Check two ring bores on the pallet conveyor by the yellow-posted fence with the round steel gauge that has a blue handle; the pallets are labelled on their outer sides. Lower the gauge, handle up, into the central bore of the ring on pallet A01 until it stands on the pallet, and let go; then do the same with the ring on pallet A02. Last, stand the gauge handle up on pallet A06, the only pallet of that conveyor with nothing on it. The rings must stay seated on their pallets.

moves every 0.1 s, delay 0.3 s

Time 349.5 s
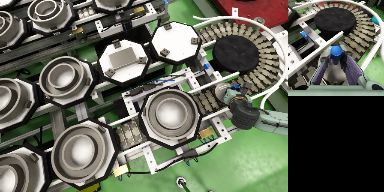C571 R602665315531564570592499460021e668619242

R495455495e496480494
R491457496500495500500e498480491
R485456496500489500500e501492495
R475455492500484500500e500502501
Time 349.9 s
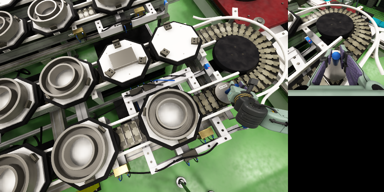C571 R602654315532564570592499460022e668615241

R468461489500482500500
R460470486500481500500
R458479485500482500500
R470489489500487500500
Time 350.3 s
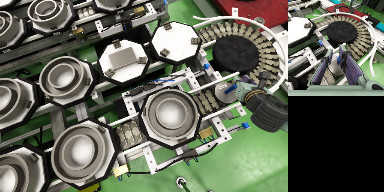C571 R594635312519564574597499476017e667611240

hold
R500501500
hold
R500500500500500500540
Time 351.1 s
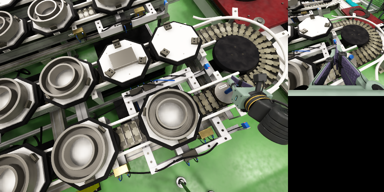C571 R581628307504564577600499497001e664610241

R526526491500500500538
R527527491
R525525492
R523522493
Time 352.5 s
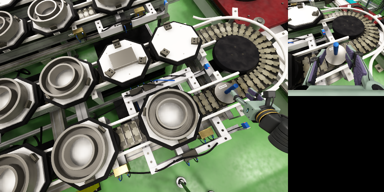C571 R600647301504564577600499497058e684624230

R501528524500500501485e498512506
R502530525e497515507
R502529524500500500490e498515507
R501523518
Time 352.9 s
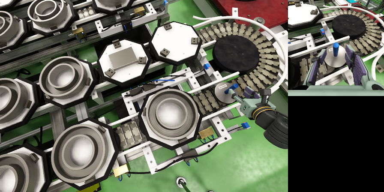C571 R600651305504564577600498497053e683627231

R501515512
R501507506
hold
hold
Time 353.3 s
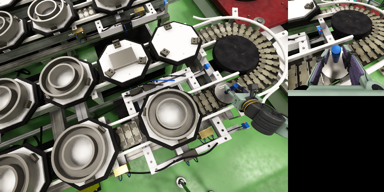C571 R601663315504564576600499496038e682632234

R500499499500500500462
hold
R500500500
hold
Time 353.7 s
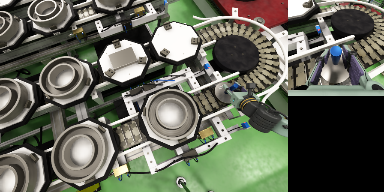C571 R601665317503564577600499497038e682634234

hold
hold
hold
hold
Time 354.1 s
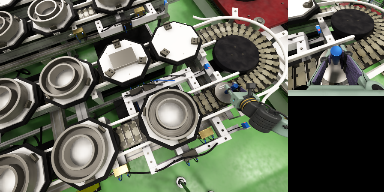C571 R601665316503564576600499497021e682634234

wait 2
R500498500
R500495500
R500490500
R500484500
R500478500
R499477498
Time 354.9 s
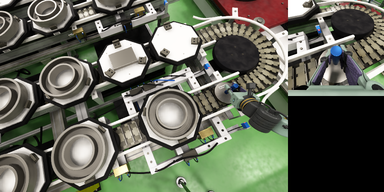C571 R601665316504564576600499497021e682634234

R500477497
R500482497
R500488498
hold
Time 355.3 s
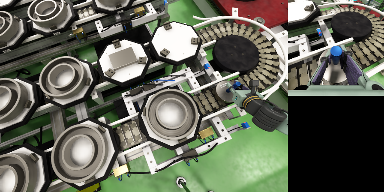C571 R601659317504565576600499496021e681631234

hold
R499490498
R499482498
R497470497
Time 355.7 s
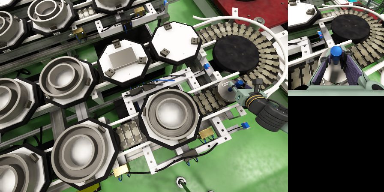C571 R601656317504564576600499496021e681629234

R493459496501499500500
R485452492501495500500
R475449489501490500500
R464454484501486500500e487481505
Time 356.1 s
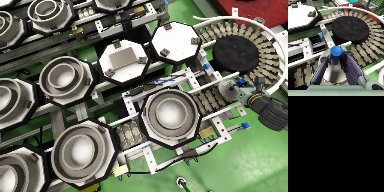C571 R601651316503565576600499497021e680627234

R455463481501485500500e484484509
R448475479501485501500e480488513
R445483478501485501500e478491515
R444491476501485500500e477494516
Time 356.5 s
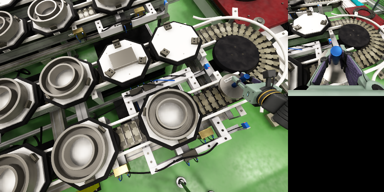C571 R591633313494565576600498509021e676619236

R444494476500485500500e475495517
R444496476500485500500e473495517
R446496477500485500500e473496516
R446496476500485500500e471497516
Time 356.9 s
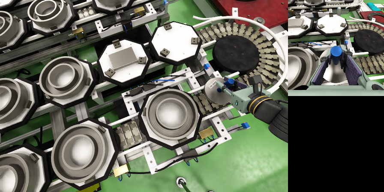C571 R570627304478564574596499529021e667616242

R445496476500485500500e469497516
R448497477500486500500e469497514
R453500479500487501500e471500512
R462504482500491501500e475501510
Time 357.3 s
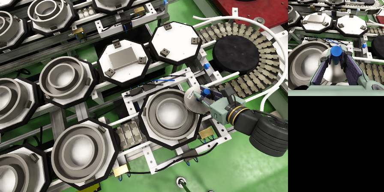C571 R546627294463565567587499550021e655614249

R472507487501495500500e481500507
R484507492e487501505
R494506496500499500500e495502502
R500502498e500500500
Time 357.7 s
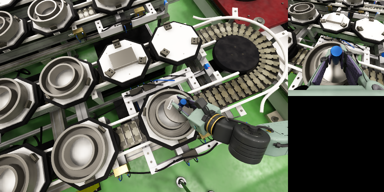C571 R526629286451564559577499564021e643614254

hold
R501496498
hold
hold
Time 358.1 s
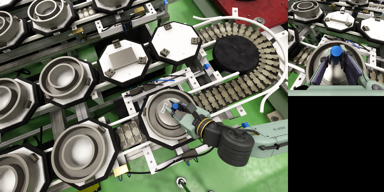C571 R521633284450564558575499566021e640615256

hold
hold
R502495498
R502494498
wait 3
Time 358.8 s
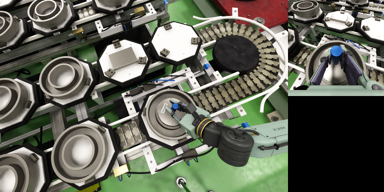C571 R522633284450564558576499566021e640615256

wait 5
R502496498502500501500
R503496498503500503500
R504497498503500503500
R503497498503500503500
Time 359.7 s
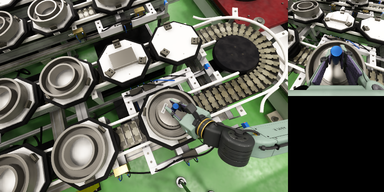C571 R522633284450564559576499566021e640615256

R501499497
R501501497
R502501497499500499500
R503500498498500498500
